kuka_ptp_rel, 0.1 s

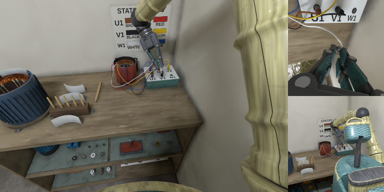R joints 138 0 17 83 -25 -90 37, 742 -161 188, -43 -37 -82, -11 -88 46, 12. Torso joints 514. Camera 132 -11 548, 73 -8 -68, -12 -99 0

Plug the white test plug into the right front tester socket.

PTP_REL {A1 1.01, A2 0.18, A3 -0.95, A4 0.92, A5 -0.22, A6 3.05, A7 2.13}
GRIP(0.0)
